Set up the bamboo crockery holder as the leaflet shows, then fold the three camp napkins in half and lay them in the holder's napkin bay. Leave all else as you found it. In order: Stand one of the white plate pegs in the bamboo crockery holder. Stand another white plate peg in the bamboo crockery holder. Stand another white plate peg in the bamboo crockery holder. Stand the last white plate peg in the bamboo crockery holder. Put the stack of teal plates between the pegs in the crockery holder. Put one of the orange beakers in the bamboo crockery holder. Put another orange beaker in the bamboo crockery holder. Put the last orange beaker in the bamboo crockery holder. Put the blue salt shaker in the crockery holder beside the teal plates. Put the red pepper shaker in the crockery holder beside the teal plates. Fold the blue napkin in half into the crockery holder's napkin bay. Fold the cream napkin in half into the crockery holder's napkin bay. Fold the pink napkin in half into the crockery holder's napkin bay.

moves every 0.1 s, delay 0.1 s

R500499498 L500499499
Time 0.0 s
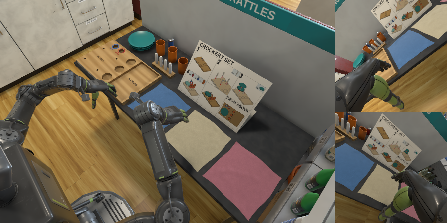C554 R507678363501600500575499566096t515488623i521606624m504606625r487607622l472604602e510658277 L429698407500600500424500435096t515512623i521394624m504394625r487393622l472396602e345688403

hold
Li501500500r500511501l500502501
Li502500500m501500500r500542494l502524507
Li502500500m502500500r502564467l506554496
Lr503552448l507561468
Lr502524453l504538454
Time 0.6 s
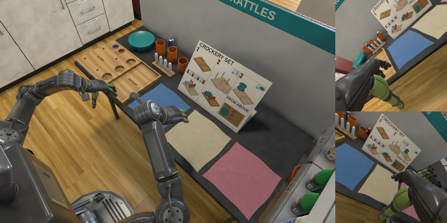C554 R507678363501600500575499566096t515488623i521606624m504606625r487607622l472604602e510658277 L429698407500600500424500435096t515512623i523395624m505394625r488449603l476436606e345688403

Li501500500l502512463
Ll500500483
Lr500500498
Lr500499499 B503502500
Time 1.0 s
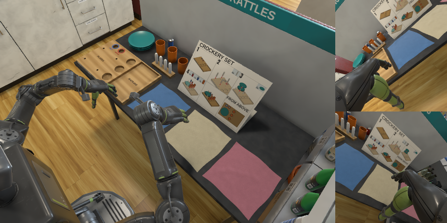C554 R507678363501600500575499566096t515488623i521606624m504606625r487607622l472604602e510658277 L429698407500600500424500435096t515512623i524395624m506394625r490460567l478461561e345688403

B509509500
B519517500
B528525501
B536532501
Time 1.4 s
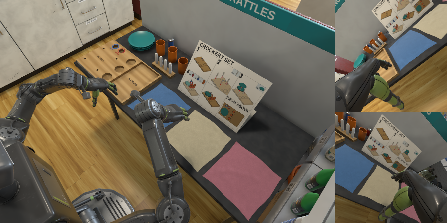C554 R508677369501600501575499566096t515488623i521606624m504606625r487607622l472604602e511658287 L430698413501600501424501435096t515512623i524395624m506394625r490460566l478461560e346688413

L500501503 B542538501
B546542501
B547544501
B547543500
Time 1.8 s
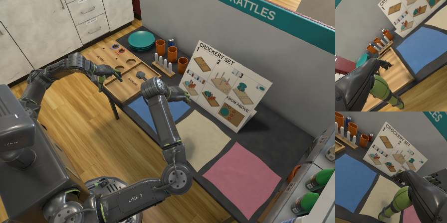C554 R510678395500600500575499566096t515488623i521606624m504606625r487607622l472604602e514658313 L433698439500600500425500434096t515512623i524395624m506394625r490460566l478461560e349688438

B545541500
B541538501
B536533501
R499498497 B528525501
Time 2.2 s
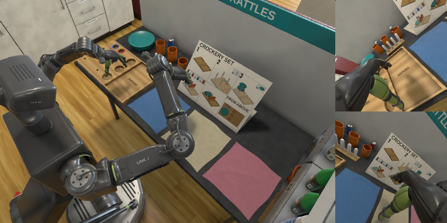C554 R513678421501600500575500567096t515488623i521606624m504606625r487607622l472604602e517658337 L435699465500600500425500434096t515512623i524395624m506394625r490460566l478461560e351688462

B520517500
B510509500
hold
hold
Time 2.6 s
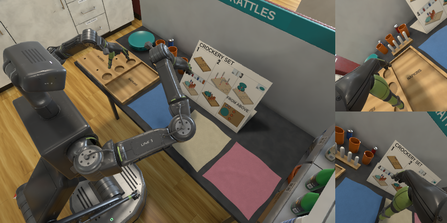C554 R514678430501600500575500567096t515488623i521606624m504606625r487607622l472604602e518658344 L436698474500600500425500434096t515512623i524395624m506394625r490460566l478461560e352688470

hold
hold
hold
hold
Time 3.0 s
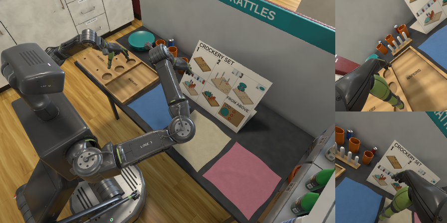C554 R514678430501600500575499567096t515488623i521606624m504606625r487607622l472604602e517658345 L436698474500600500425500434096t515512623i524395624m506394625r490460566l478461560e352688469

hold
hold
hold
R500499498 L501499499t500499500i500501500m500501500
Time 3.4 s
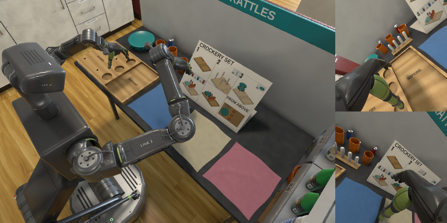C554 R514678430501600500575499567096t515488623i521606624m504606625r487607622l472604602e517658345 L436698474500600500425500434096t515512623i524395624m506394625r490460566l478461560e352688469

R501499493 L505499503t500488501i500515501m500512500
R503500486500499500500 L511498506i500515501
R505500479 L518497509500499500500t500486501i500513500m500512500
R506500473500499500500 L524497513500498500500t500489500i500511500m500512500
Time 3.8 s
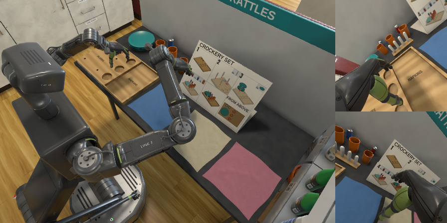C554 R515678426501600500574499567096t515488623i521606624m504606625r487607622l472604602e519659340 L439698476500600500425500434080t515501624i524409625m506405625r490460566l478461560e357689470

R507500465500498500500 L530496518t500488500i500512500m500512500
R508501459500497501500 L535496522501498500500t500487500i500511500m500512500
R509501457500497501500 L538496523501498500500t500490500i500505500m500507500
R509501456 L538497523501498500500t500497500i500503500m500505500
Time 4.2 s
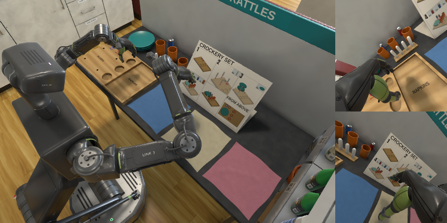C554 R518679414501600500572499569096t515488623i521606624m504606625r487607622l472604602e522661329 L450697484500600499427499432055t515489624i524421625m506417625r490460566l478461560e368690471

R508501455500498500500 L537498523501497499500t500498500m500504500
R508503455499497501500 L536499523501497499500t500498500i500503500m500502500r500500499l501499499
R507504455499496501500 L534501522t500490499i499506500m500505499r500500497l501499498
R507504455500496500500 L532503521t500497500i500502500m500502500r500500499l501500500
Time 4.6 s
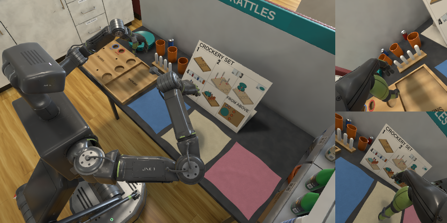C554 R522680393500600500569500572096t515488623i521606624m504606625r487607622l472604602e523664304 L468697495499600499429499429045t515483624i524424625m506423625r490460566l479461559e387687471

R506505455500496500500 L530505519t500501500i500498500m501500500r500500501
R505505456500497500500 L527507517
R503505461500497501500 L522507514i500498500m500499500
R502504468500497501500 L517506512
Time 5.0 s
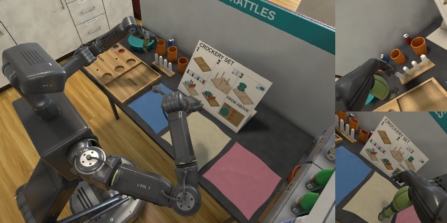C554 R525683374500600501565499576096t515488623i521606624m504606625r487607622l472604602e518666283 L481700503499600500429499429043t515482624i524424625m507424625r490460566l479461560e398684468

R501503477 L512505509
R501502484499498500500 L508503507
R500501491 L504501504
hold
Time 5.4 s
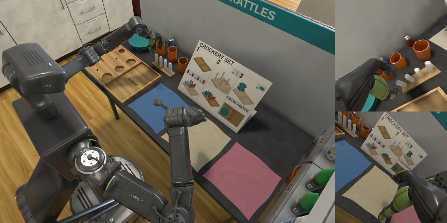C554 R527685365500600500563500578096t515488623i521606624m504606625r487607622l472604602e513666274 L486702507499600500429500429044t515482624i524424625m506424625r490460566l479461560e402683467

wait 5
R498498500 L498498500
hold
hold
hold
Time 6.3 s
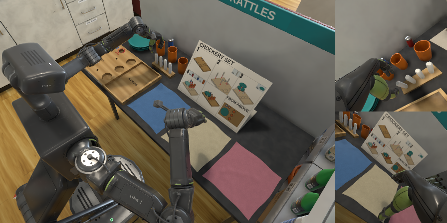C554 R526685364500600500563500578096t515488623i521606624m504606625r487607622l472604602e513666275 L486702507500600500429500429044t515482624i524424625m506424625r490460566l479461560e402683467

L499502500
L499506500
L498511500
L498515500
L499519500
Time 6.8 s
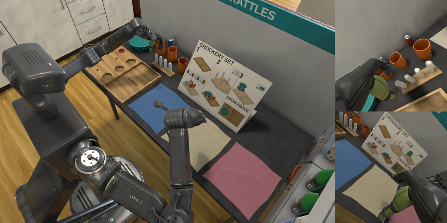C554 R526685364500600500563500578096t515488623i521606624m504606625r487607622l472604602e513666275 L486706507500600500429500429044t515482624i524424625m506424625r490460566l479461560e401686467

L499522500
L499521500500499499500
L498518500e496507500
L499512500
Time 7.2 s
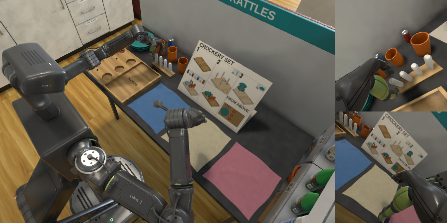C554 R526685364500600500563500578096t515488623i521606624m504606625r487607622l472604602e513666275 L486715507500600500430500429044t515482624i524424625m506424625r490460566l479461560e399690466

L499508500
hold
L499500500
hold
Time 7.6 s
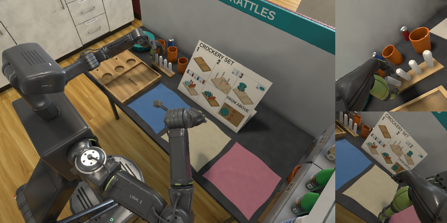C554 R526685364500600500563500578096t515488623i521606624m504606625r487607622l472604602e513666275 L486718507500600500430500429044t515482624i524424625m506424625r490460566l479461560e399691466

hold
Lt500495500i500505500m500505500
hold
Lt500495500i500505500m500505500
Lt500496500i500505500m500505500
Lt500496500i500505500m500505500
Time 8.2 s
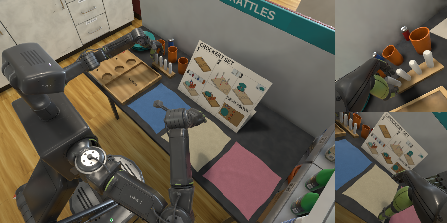C554 R526685364500600500563500578096t515488623i521606624m504606625r487607622l472604602e513666275 L486718507500600500430500429034t515477624i524429625m506429625r490460566l479461560e399691466

Lt500496500i500505500m500505500
Lt500496500i500505500m500505500
Lt500496500i500505500m500505500
Lt500496500i500505500m500505500
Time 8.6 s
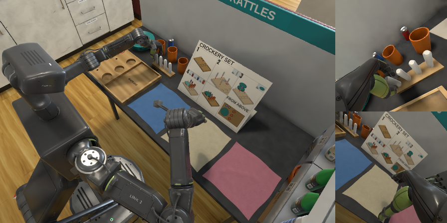C554 R526685364500600500563500578096t515488623i521606624m504606625r487607622l472604602e513666275 L486718507500600500430500429023t515473624i524436626m506436625r490460566l479461560e399691466

Lt500495500i500506500m500505500
Lt500495500i500506500m500505500
Lt500495500i500506500m500505500
Lt500499500i500502500m500501500
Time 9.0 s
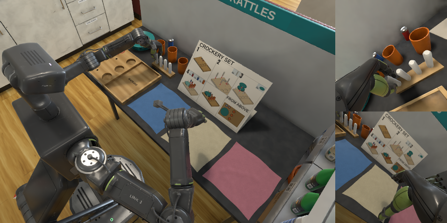C554 R526685364500600500563500578096t515488623i521606624m504606625r487607622l472604602e513666275 L486718507500600500430500429013t515469625i524442626m506441626r490460566l479461560e399691466

Lt501487496i499506497m500505497r500500498l500500499
Lt502475490i497511495m500510494r500500497l500500497
Lt504467485i497515493m499514492l501500497
Lr500500497
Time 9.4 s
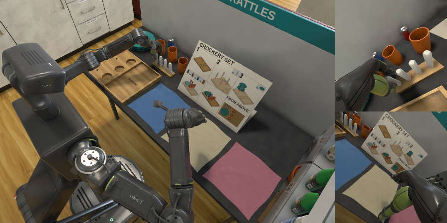C554 R526685364500600500563500578096t515488623i521606624m504606625r487607622l472604602e513666275 L486718507500600500430500429009t515466624i524443625m506442625r490460564l479461558e399691466

Li497516493m499516492r500500497l501499497
hold
Lt503471487r500500497
Lr500500497l500500498
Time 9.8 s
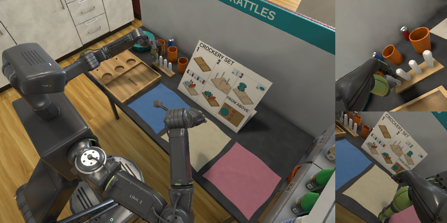C554 R526685364500600500563500578096t515488623i521606624m504606625r487607622l472604602e513666275 L486718507500600500430500429007t515465624i526444625m506441625r490460561l479460555e399691466

hold
Lt504471487r500499497l500500498
L499497500
L499495500
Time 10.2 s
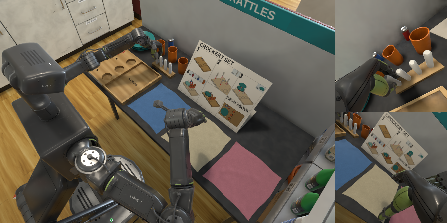C554 R526685364500600500563500578096t515488623i521606624m504606625r487607622l472604602e513666275 L486718507500600500430500429007t515465624i526444625m506441625r490459558l479460553e399691466

L499491499m499517491r500499499l500499499
L499487499
L499485500
L499485499t505471487r499499499l500499499
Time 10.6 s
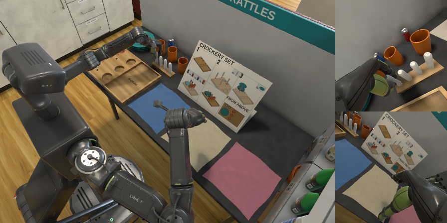C554 R526685364500600500563500578096t515488623i521606624m504606625r487607622l472604602e513666275 L486715507500600500430500429008t515465624i526444625m510441626r490458557l478459552e399690466

L499488499
L499493500
Lt507471487m495519490r500499500
hold
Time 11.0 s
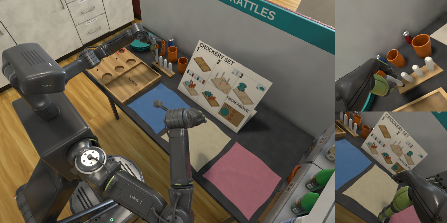C554 R526685364500600500563500578096t515488623i521606624m504606625r487607622l472604602e513666275 L486711507500600500430500429008t515465624i526445625m510440626r490458556l478458551e400688467

hold
L497490500
L493480501
L483474505500501500500
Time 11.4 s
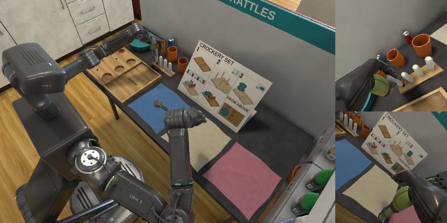C554 R526685364500600500563500578096t515488623i521606624m504606625r487607622l472604602e513666275 L486708507500600500430500429008t515465624i526445625m510441626r490457556l478458551e399686467

L472475509t507470487
L463481513
L458490515499499501500t508470486m495520489
L457495516
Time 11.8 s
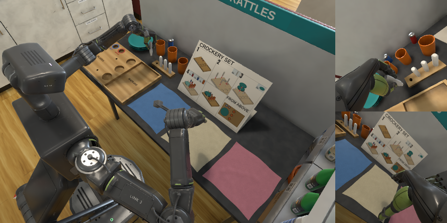C554 R526685364500600500563500578096t515488623i521606624m504606625r487607622l472604602e513666275 L473700512500600500429500429008t516465624i526445625m510441625r490457556l478458551e389684471

L457496516500499500500
L457498516500498500500
L457498516t504470486m497517490e465497504
L457498516
